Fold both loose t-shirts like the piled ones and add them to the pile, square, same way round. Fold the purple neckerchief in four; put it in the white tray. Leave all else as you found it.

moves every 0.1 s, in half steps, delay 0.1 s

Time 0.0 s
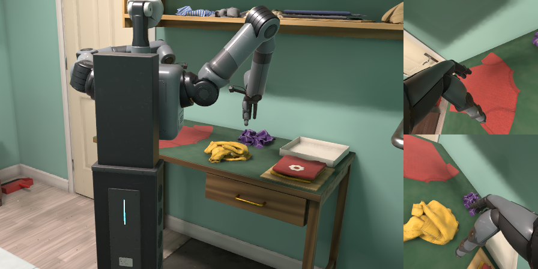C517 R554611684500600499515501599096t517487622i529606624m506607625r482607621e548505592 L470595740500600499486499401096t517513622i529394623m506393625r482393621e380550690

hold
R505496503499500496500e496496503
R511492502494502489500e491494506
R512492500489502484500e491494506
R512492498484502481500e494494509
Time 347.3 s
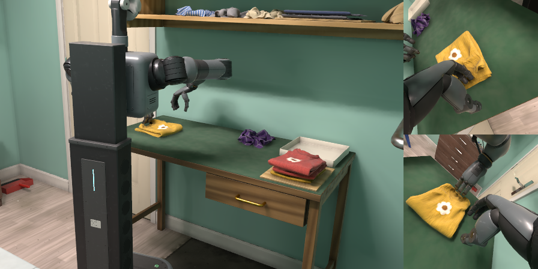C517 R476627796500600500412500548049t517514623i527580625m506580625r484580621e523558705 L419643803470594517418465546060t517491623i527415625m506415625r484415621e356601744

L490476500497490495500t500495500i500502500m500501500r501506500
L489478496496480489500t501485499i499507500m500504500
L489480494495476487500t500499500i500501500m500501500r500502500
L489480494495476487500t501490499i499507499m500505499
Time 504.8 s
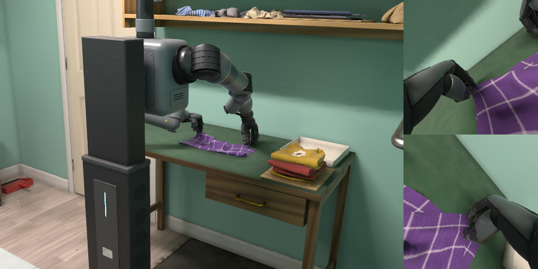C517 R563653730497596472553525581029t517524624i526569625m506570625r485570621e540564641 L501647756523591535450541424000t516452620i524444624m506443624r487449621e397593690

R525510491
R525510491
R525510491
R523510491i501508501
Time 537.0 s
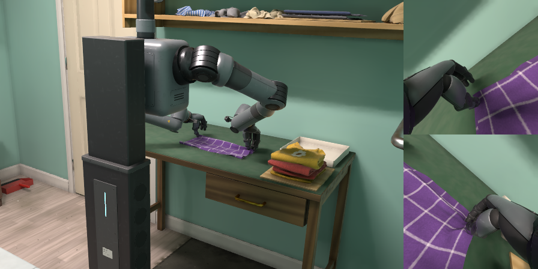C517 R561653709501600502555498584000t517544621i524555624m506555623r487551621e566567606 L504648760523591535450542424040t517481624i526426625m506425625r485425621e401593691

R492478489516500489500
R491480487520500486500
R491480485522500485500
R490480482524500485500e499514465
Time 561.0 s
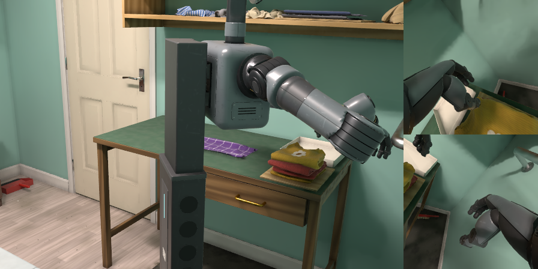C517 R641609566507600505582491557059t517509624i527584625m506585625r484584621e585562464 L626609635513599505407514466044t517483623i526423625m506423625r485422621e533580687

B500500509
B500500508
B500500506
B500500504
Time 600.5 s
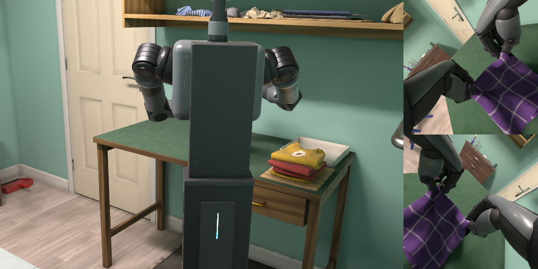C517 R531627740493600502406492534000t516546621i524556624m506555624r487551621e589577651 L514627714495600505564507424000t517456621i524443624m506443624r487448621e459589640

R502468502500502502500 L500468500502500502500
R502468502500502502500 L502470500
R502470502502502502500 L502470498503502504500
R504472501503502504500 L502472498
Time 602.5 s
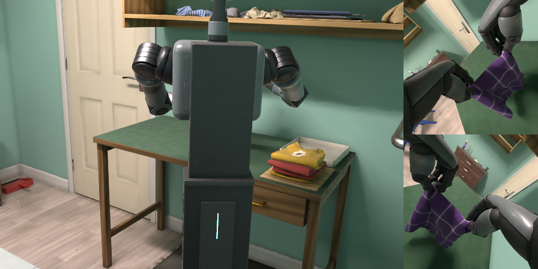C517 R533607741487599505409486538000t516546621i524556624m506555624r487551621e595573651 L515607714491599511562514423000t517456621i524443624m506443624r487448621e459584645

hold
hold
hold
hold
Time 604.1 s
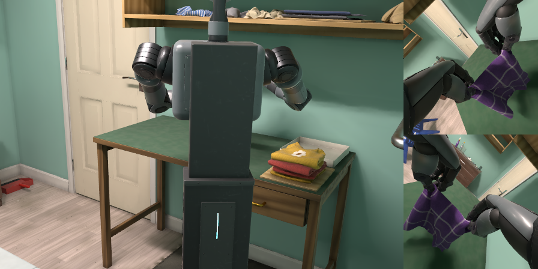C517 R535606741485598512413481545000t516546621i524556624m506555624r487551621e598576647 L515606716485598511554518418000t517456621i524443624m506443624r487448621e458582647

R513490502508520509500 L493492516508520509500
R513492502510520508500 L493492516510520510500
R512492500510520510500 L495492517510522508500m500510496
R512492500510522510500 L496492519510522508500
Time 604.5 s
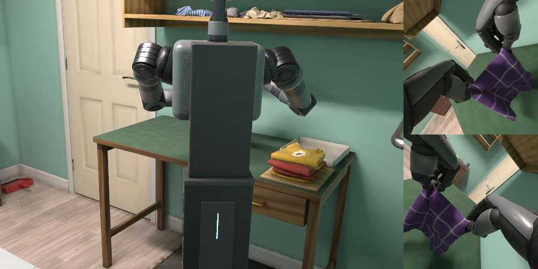C517 R537604742481596520422472557000t516546621i524556624m506555624r487551621e602580642 L513604720481596520540527412000t517456621i524443624m506443624r487448621e454581648

R512492500510522508500 L495492517510520508500t504477488
R510494500509520506500 L495492517509520506500e469486506
R510494500509520506500 L495492517509522506500
R510492498512522508500 L494492520511522506500
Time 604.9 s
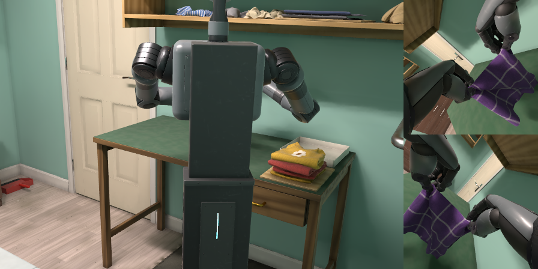C517 R540602743479593530434464566000t516546621i524556624m506555624r487551621e603585635 L512603725479593530524535409000t517456621i524443624m506443625r487448621e448579649

R510492498511522506500 L496492519511520506500
R510494498511520506500 L496492519511520506500
R508494498511520506500 L496492519511522506500
R508494498511522504500 L496492519511522506500
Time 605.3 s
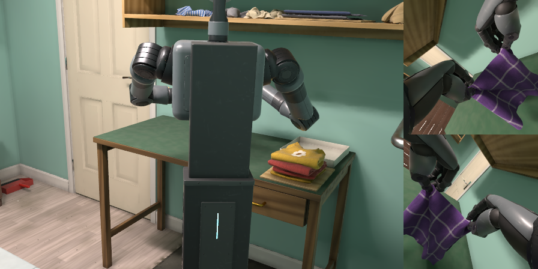C517 R542601743480589541447455572000t516546621i524556624m506555624r487551621e602591629 L512601729480589541508543410000t517456621i524443624m506443625r487448621e442577649

R506492499513522504500 L496492519513520504500
R506494499513522504500 L496492521513520504500
R507494496513520504500 L496492521513522504500
R507494496511520502500 L498492519511520502500
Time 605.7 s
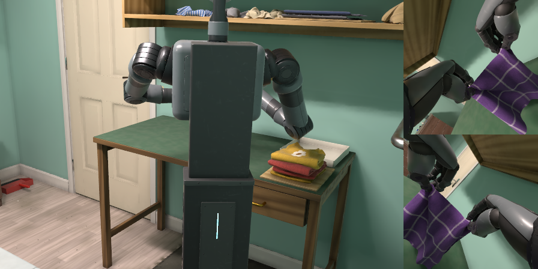C517 R543599743484584552460447575000t516546621i524556624m506554624r487551621e595598624 L512599734485584551493551414000t517456621i524443624m506443625r487448621e436575649

R504496499506514501500 L498496513506512501500
hold
hold
L500500500502500500500
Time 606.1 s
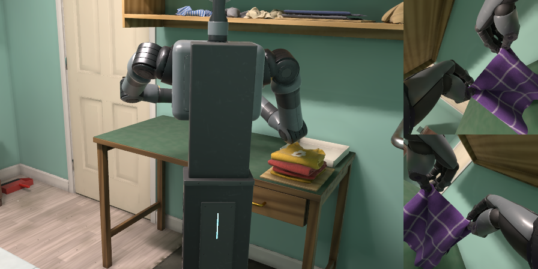C517 R543598743488582556466444575000t516546621i524556624m506554623r487551621e589602620 L511598736488582555486554417000t517456621i524443624m506443625r487448621e433573648

hold
R500500498
hold
hold
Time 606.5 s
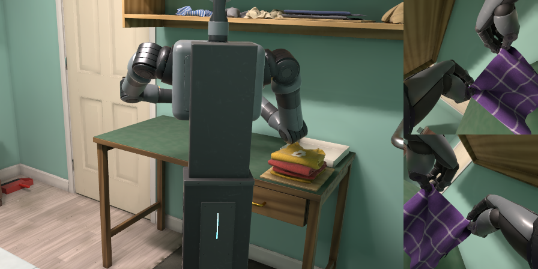C517 R544598742488582556466444575000t516546621i524556624m506554623r487551621e589602620 L512598736488582556486555417000t517456621i524443624m506443625r487448621e433574648

hold
hold
hold
hold
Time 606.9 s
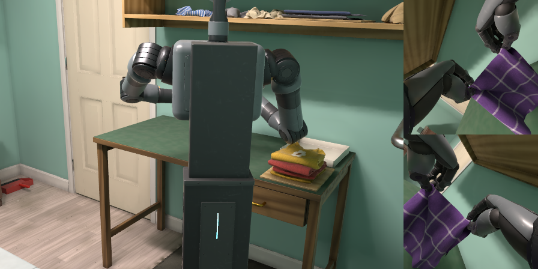C517 R544598742488582556466444575000t516546621i524556624m506554623r487551621e589602620 L512598736488582556486555417000t517456621i524443624m506443625r487448621e433574648

hold
hold
hold
hold
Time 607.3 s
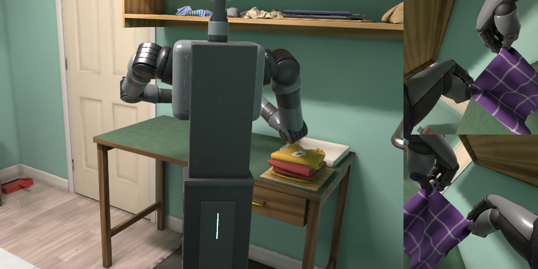C517 R544598742488582556466444575000t516546621i524556624m506554623r487551621e589602620 L512598736488582556486555417000t517456621i524443624m506443625r487448621e433574648

hold
B500500499
B501500491
B503500479
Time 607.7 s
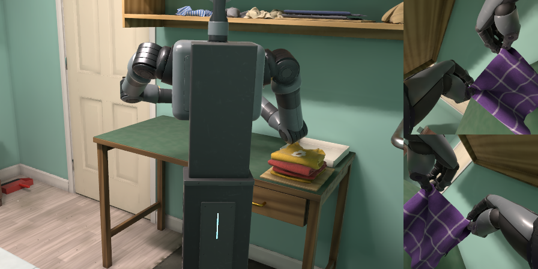C517 R544598742488582556466444575000t516546621i524556624m506554623r487551621e589602620 L512598736488582556486555417000t517456621i524443624m506443625r487448621e433574648

R504500501 B504500465
L504500501 B505500453
B506500444
R505500497 B508500436
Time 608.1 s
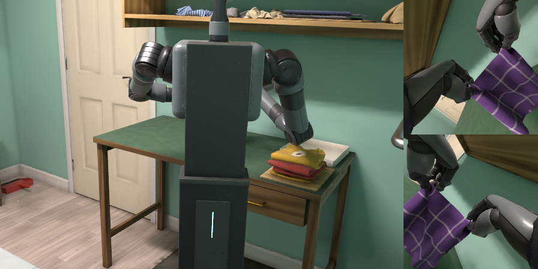C517 R563598740494582557475444579000t516546621i524556624m506554623r487551621e594602615 L530598737495582557477555419000t517456621i524443624m506443625r487448621e440574656

Rm500493497 B509499429
L500500500 B509499424
L502500500 B509499422
B509499422
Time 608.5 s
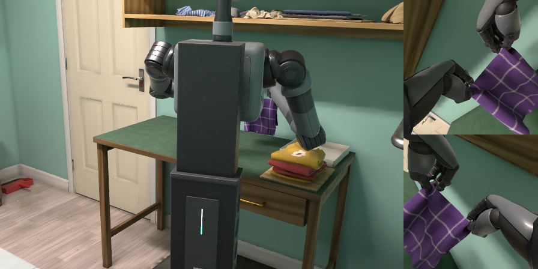C517 R598598729506582557492444582000t516546621i524556624m506554623r487551621e601602601 L565598733507582557460555426000t517456621i524443624m506443625r487448621e459574673

R502498498 B509499423
B509499426
B508499432
B507499440
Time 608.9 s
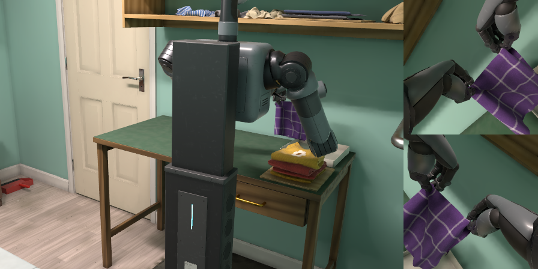C517 R632598710519582554511444582000t516546621i524556624m506554623r487551621e606602583 L601598721519582554445555437000t517456621i524443624m506443625r487448621e485574686

B506500450
R498498500 L496498501 B505500460
Ri499483493 B504500471
R496500503 L495500503 B502500483
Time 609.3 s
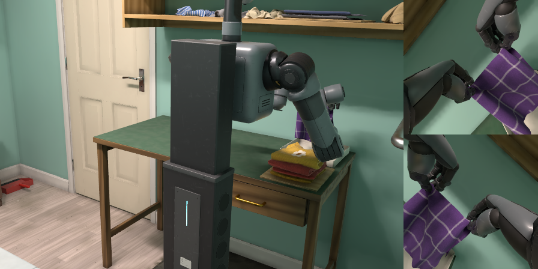C517 R651598694526582551522444580000t516546621i524556624m506554623r487551621e607602571 L622598709527582551436555445000t517456621i524443624m506443625r487448621e503574692

R496500503 L495500503
Rm500493497
hold
Rt504522489r500499500
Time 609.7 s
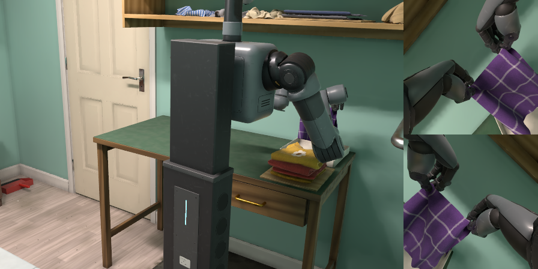C517 R652598692527582550524444579000t516546621i524556625m506554623r487551621e607602569 L624598708528582550435555447000t517456621i524443624m506443625r487448621e506574693

hold
hold
Ri499482492
hold
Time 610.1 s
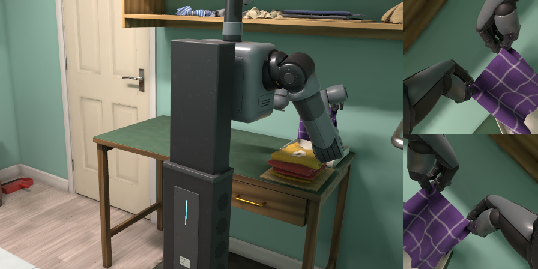C517 R652598692527582550524444579000t516546621i524557625m506554624r487550621e607602569 L624598708528582550435555447000t517456621i524443624m506443625r487448621e506574693

hold
hold
R500500500
hold
hold
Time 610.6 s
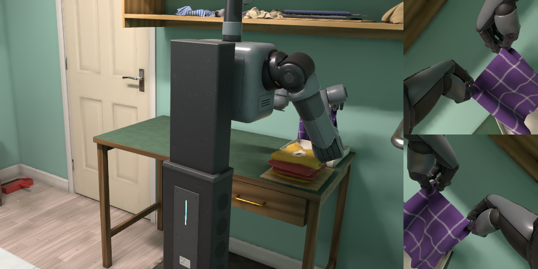C517 R652598692527582550524444579000t516546621i524557625m506554624r487550621e607602569 L624598708528582550435555447000t517456621i524443624m506443625r487448621e506574693

hold
hold
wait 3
R509502515500502500500 L509502516500502500500
R520506527500504500500 L521506533500504500500
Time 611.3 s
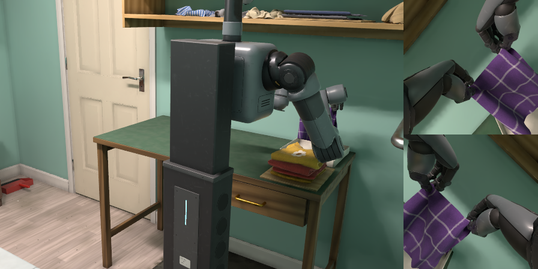C517 R652598692527582550524444579000t516546621i524557625m506554624r487550621e607602569 L624598708528582550435555447000t517456621i524443624m506443625r487448621e506574693

R524508536500506500500 L527508542500506500500
R524510536500506500500 L527508542500506500500
R523508534500506500500 L524508540500506500500
R523506532502506500500 L524506538500506500500e513486502
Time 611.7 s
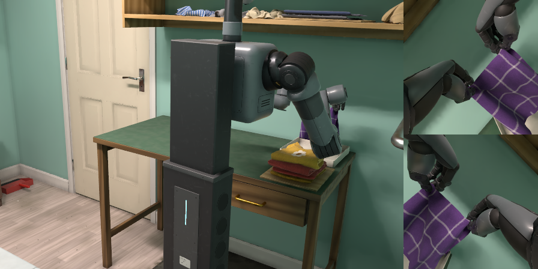C517 R657600699529582549527444578000t516546621i524557625m506554624r487550621e607601577 L629600716529582549434554449000t517456621i524443624m506443625r487448621e509572693

R521506533502506500500 L524508538500506500500e515486501
R523510532500506498500 L524510540500506500500e516490499
R523514534500506498500 L525512542500506500500e518494496
R523516534500508500500 L525514542500508500500e519494494
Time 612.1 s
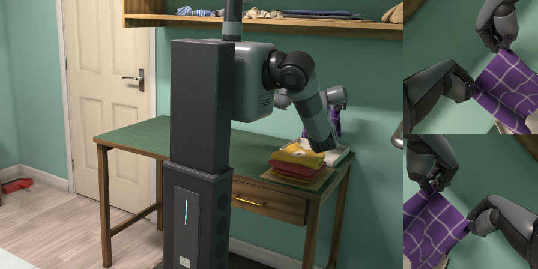C517 R661602706531582548530443577000t516546621i524557625m506554624r487550621e607599585 L634602724531582548431554452000t517456621i524443624m506443625r487448621e512570693

R521516533500508500500e499484537 L527518542500508498500e523494493
R521518533500508500500e508480531 L525518542502508498500
R520520529500508500500e510480529 L522520538502508500500
R517518525502508500500e507482525 L521520533500508500500
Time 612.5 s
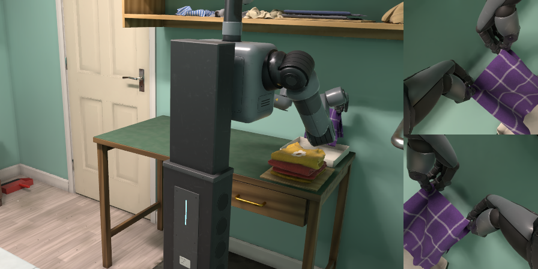C517 R666606713534582546534444576000t516546621i524557625m506554624r487550621e607595593 L640606733534582546429555455000t517456621i524443624m506443625r487448621e517569691

R512520518e505488517 L515522524
R506524511500502500500e504492509 L507522517
R503524505e503496504 L504524507
R500524502e502498500 L500526502
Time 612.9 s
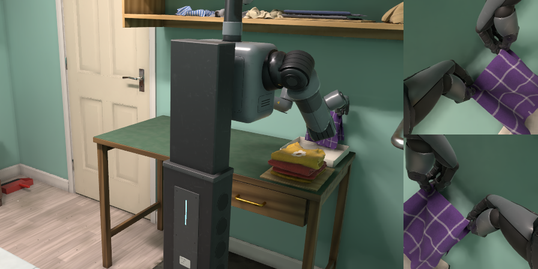C517 R669610718535582545537444574000t516546621i524557625m506554624r487550621e608592597 L643610738535582545428554458000t517456621i524443624m506443625r487448621e522569688

R500524498 L498526498
R499520496 L497520496
R496518493 L495516493
R494514489498498500500 L492514489498498502500
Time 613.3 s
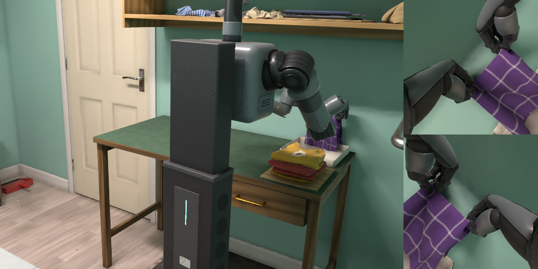C517 R669615718535582545537444574000t516546621i524557625m506554624r487550621e608592597 L643615738536582545428555458000t517456621i524443624m506443625r487448621e523571686

R493512487496496503500 L489512486
R493508485 L489510484496496503500
R491508484498496500500 L488508482
R491508484496496503500 L488506482498496502500
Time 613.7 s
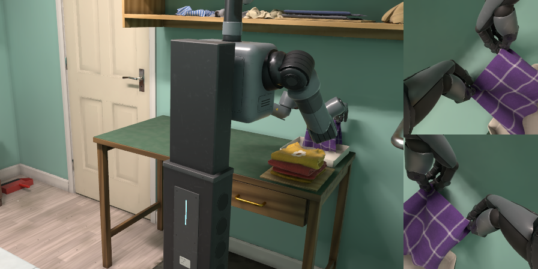C517 R667618715534583544536445575000t516546621i524557625m506554624r487550621e609594594 L641618735534583544428553456000t517456621i524443624m506443625r487448621e521573686

R491506484 L486506482498496502500
R491504484498498500500 L486506480496498503500
R488506482498496500500 L486506480496498503500
R488506482496496503500 L486506480498496502500
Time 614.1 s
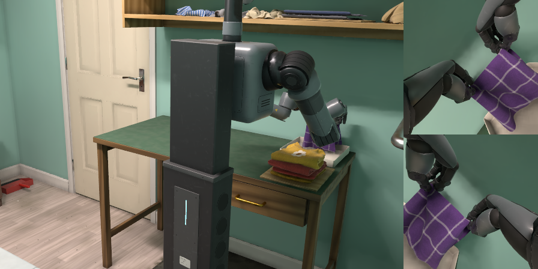C517 R665620712532584544535447577000t516546621i524557625m506554624r487550621e610595589 L639620731531584543428551453000t517456621i524443624m506443625r487448621e518574687

R490506482 L486506480498496500500
R491504484496498503500 L488504480498498500500
R494502489498498500500 L491502487
hold
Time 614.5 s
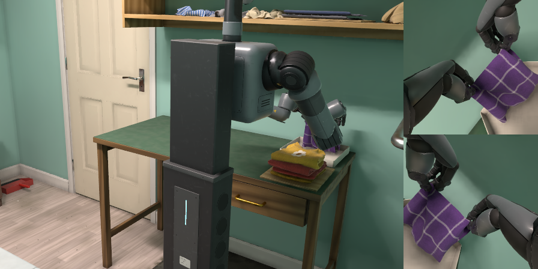C517 R663621708529586543534449579000t516546621i524557625m506554624r487550621e611596585 L636621727530585543429550451000t517456621i524443624m506443625r487448621e516576687

hold
hold
hold
hold
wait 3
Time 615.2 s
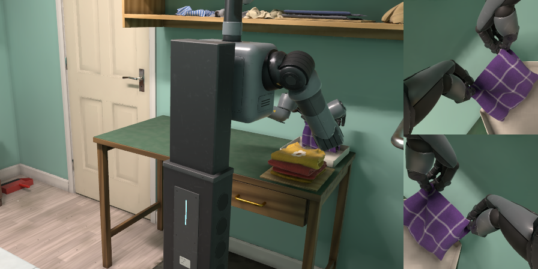C517 R662621708529586543533449579000t516546621i524557625m506554624r487550621e611597584 L635621726530585543429549451000t517456621i524443624m506443625r487448621e515576687

R500500498 L498500498
R494506489498500502500 L494506489496498503500
R488512480495498503500 L486512480495498503500
R485514476495498503500 L483512475495498503500e487502505
R483512475495498503500 L483512475495498503500
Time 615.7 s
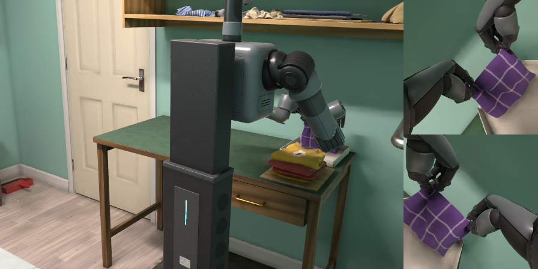C517 R661623705528587541533451581000t516546621i524557625m506554624r487550621e611597582 L634623723528587541428547449000t517456621i524443624m506443625r487448621e514577687

R483514477495498503500 L483514477495498505500
R485516478495498503500 L483518477495500505500
R487518478495500503500 L485518478495500503500
R487516478495500505500 L487518478495500503500
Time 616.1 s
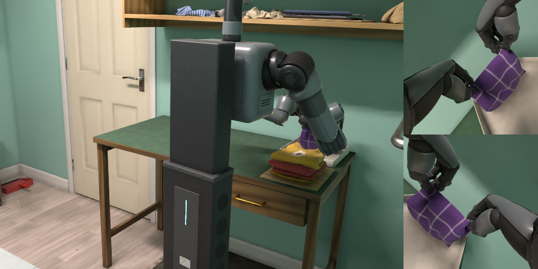C517 R657626700525589538534455583000t516546621i524557625m506554624r487550621e611598577 L630626718525589538427543446000t517456621i524443624m506443625r487448621e511578688

R488518480493500505500 L488516480495500505500
R488518482493500504500 L486518482495500505500
R488520482495500503500 L486520482495500503500
R488520482495500503500 L486520482495500503500
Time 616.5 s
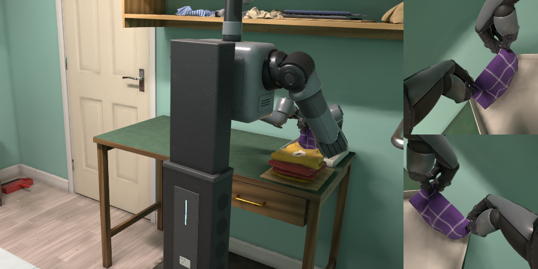C517 R655630695523591534535460585000t516546621i524557625m506554624r487550621e611599573 L627630713522591534426539445000t517456621i524443624m506443625r487448621e510580687

R488520482495500503500 L486520482493500504500
R488520482493500505500 L488520482493500505500
R488522480493500505500 L488522482493500505500e496502501
R490522482493500504500 L488522482493500505500e496502501
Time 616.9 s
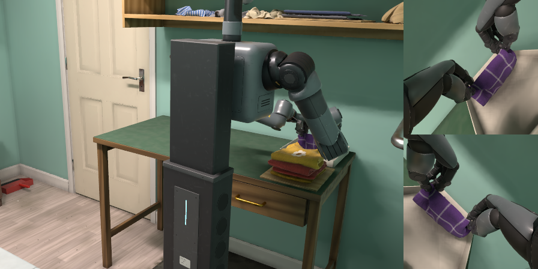C517 R652634691519593530536465586000t516546621i524557625m506554624r487550621e610600570 L625635709519594529425534443000t517456621i524443624m506443625r487448621e508582686

R489526484493500505500 L489524484493500505500e496504499
R489526484491500506500 L488526482493500505500e497506496
R488526482491500506500 L488526482493500505500
R491522484493500504500 L489524484493500504500
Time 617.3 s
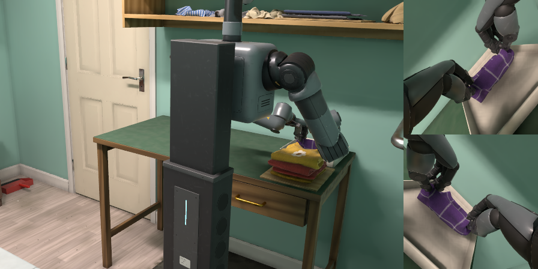C517 R649640688516596524537471588000t516546621i524557625m506554624r487550621e610601568 L622640705516596525424528441000t517456621i524443624m506443625r487448621e507583686

R494514489 L492514491495500503500
R497504496498500500500
R500500500
L500500500
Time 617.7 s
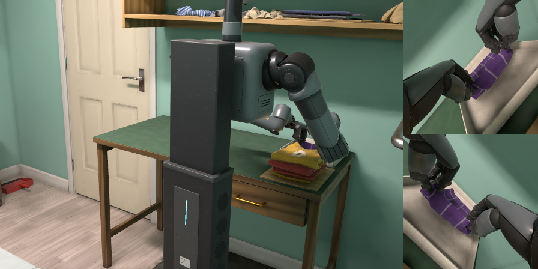C517 R648643686514597522538474589000t516546621i524557625m506554624r487550621e609601567 L621643704514597522424524440000t517456621i524443624m506443625r487448621e507584685

hold
hold
R497504496498500502500 L497504496498500500500
R496510493496500503500 L495510493496500503500
R494514491496500503500 L495514493496500503500
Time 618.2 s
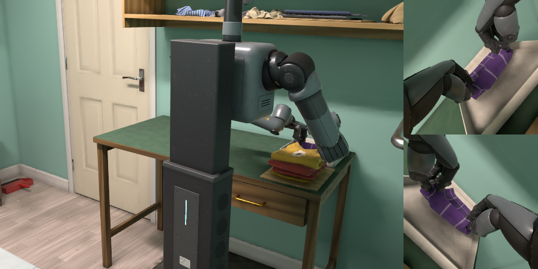C517 R648643685514597521538475589000t516546621i524557625m506554624r487550621e610601567 L621643703514597521424524440000t517456621i524443624m506443625r487448621e507584685

R494514491496500503500 L495514493496500503500
R494514491496500503500 L492514491496500503500
R494514491496500503500 L492514491496500503500
R494516491494500501500 L494516491496500503500
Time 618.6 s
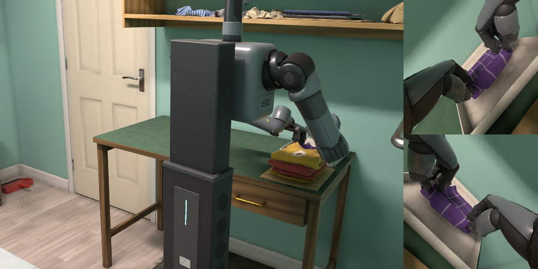C517 R646646683512597519538478590000t516547621i524557625m506554624r487550621e609601566 L619646701512598518423521440000t517456621i524443624m506443625r487448621e506585685

R496516493494500501500 L495516493496500503500
R496516493496500503500 L495516493496500503500
R496514493496500503500 L495514493496500503500
R497510495 L497510496
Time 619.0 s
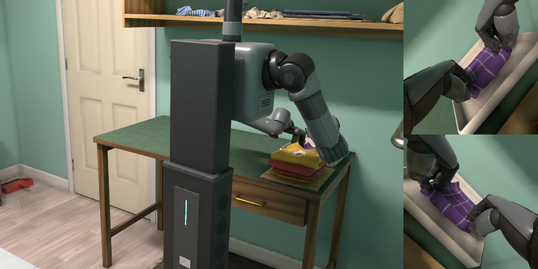C517 R645649682510598516539481590000t516547621i524557625m506554624r487550621e609602566 L618649700510598516423518439000t517456621i524443624m506443625r487448621e506586684

L500504498498500500500
hold
L498502502
Rt504521489 Lt504478489
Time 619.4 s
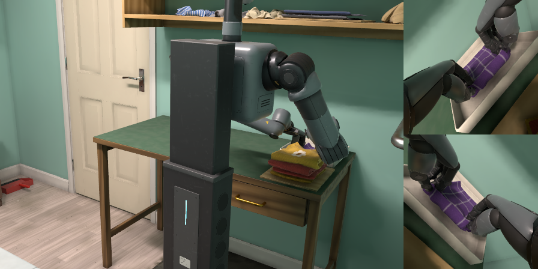C517 R645651681510598515539483591000t516547621i524557625m506554624r487550621e609602566 L618650699509598515423517439000t517455621i524443624m506443625r487448621e506586683

R502500502t503514494i499487495m500495498r500502500 L500502502t503485493i499512495m500507496r500498500
R503498504t501500500i500495498m500500499r499506500 L500500502t501499500i500504499m500502499r500495500
R503498504502500500500t500488503i500503500m500506501r499507500 L503500504502500500500t500510502i500497500m500498499r499493500
R503498504i500501500m500503501r499506500 L503498505t500511503i500497501m500498500r499494500
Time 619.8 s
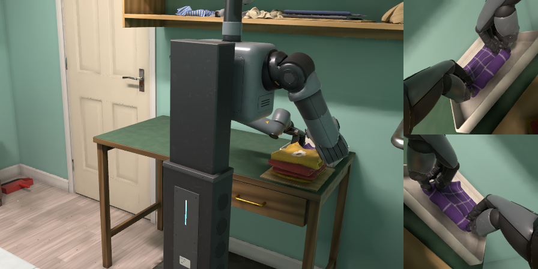C517 R645650681510598515539483591000t516546621i524557625m506555624r487552621e609602566 L618650699509598514423516439000t517456621i524443624m506442625r487446621e506586683

Rt501485502i501506500m500507501r499507500 L503498504t500514502i501494501m500495500r499494500
R501496504t501494501i500502500m500502500r500504500 L503496504502500498500t500510501i500497500m500497500
R501496504502500498500t500495500i500505500m500505500r499506500 Li500497500m500496500r500495500
Rt500499500i500502500m500502500r500503500 L502496502t500501500m500498500r500498500
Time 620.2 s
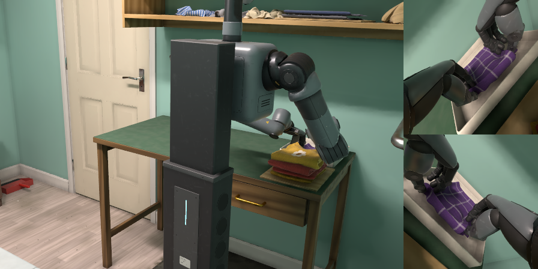C517 R646650682510598515539482590013t517531624i525561625m506561625r486561621e609602566 L618650700510598516423518439015t517470624i525438625m506438624r486439621e506586683

R502498502t500497500i500504500m500504500r500504500 L503496504t500501500i500497500m500497500r500496500
R503498504t500499500i500502500m500502500r500501500 L503496504502500500500
R503498504502500500500t500496500i500504500m500504500r500504500 L503498504t500502500i500496500m500497500r500496500
R501498504t500498500i500502500m500502500r500502500 Li500498500r500498500
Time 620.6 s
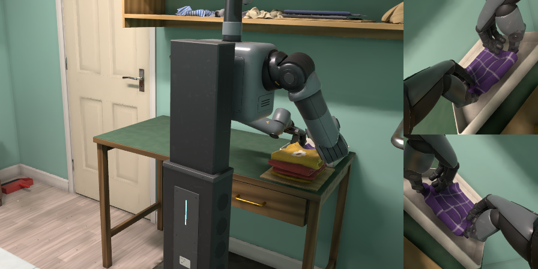C517 R646649683511598516539481590018t517529624i525564625m506564625r486565621e609602567 L619649701511598516423519439020t517472624i525435625m506435624r486435621e507586683

R500496502t500496500i500504500m500504500r500504500 L500498502502500498500t500503500i500497500m500496500r500497500
R500496502t500498500i500502500m500502500r500502500 L501496504m500498500r500499500
R502492502t500497500i500503500m500503500r500503500 L501492504t500503500i500497500m500498500r500498500e500492508
R502488502 L500486502m500498500r500498500
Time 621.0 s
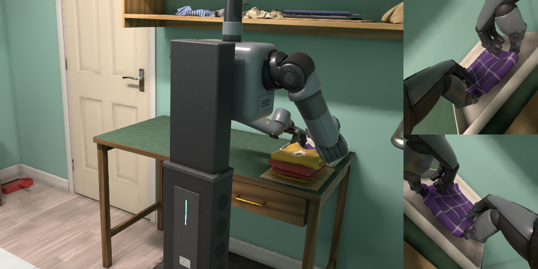C517 R646649683511598517539480590026t517526624i525568625m506568625r486568621e609601567 L619649701512598517423520439026t517474624i525432625m506432624r485431621e507586683

R502484502t500498500m500502500 L500486500t500502500
R502484500t500498500i500501500r500501500 L498484502t500502500i500499500m500498500r500498500
R502484500i500501500m500501500r500501500 L498484502i500499500
R502484500 L498484502
